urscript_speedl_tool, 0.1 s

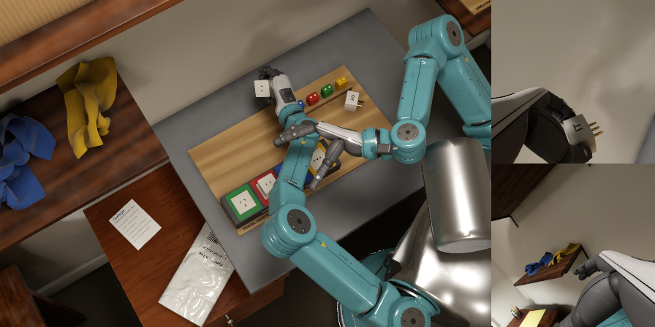R 53 1095 450, -78 30 -54, -57 -1 82, 96, tips 15 -12 123, 21 106 124, 4 106 125. L -5 1361 777, -48 73 48, 10 59 -80, 38, tips 15 -20 124, 21 -73 125, 5 -73 125. Base. Camera 2421, -4 92 38, 100 4 0

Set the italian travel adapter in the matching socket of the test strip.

speedl(in_tool([0.000, 0.000, 0.000, 0.00, 0.00, 0.00]), a=5) # right
rq_move(0) # right
set_thumb([0.000, 0.000, 0.000]) # right
set_index([0.000, 0.000, 0.000]) # right
set_middle([0.000, 0.000, 0.000]) # right
speedl(in_tool([0.050, 0.034, -0.064, 0.19, -0.09, 0.69]), a=5) # left
rq_move(192) # left
set_thumb([0.000, 0.000, 0.000]) # left
set_index([0.000, 0.000, 0.000]) # left
set_middle([0.000, 0.000, 0.000]) # left
set_base([0.000, 0.000, 0.00])
